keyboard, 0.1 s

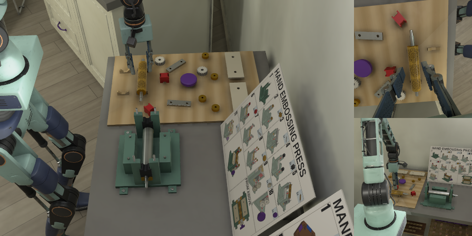R -153 940 1043, 0 100 -1, -98 0 -19, 44. Base. Camera 1046, -3 76 65, 100 3 0

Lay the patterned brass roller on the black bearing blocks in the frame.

> a1 f7 w5 e3
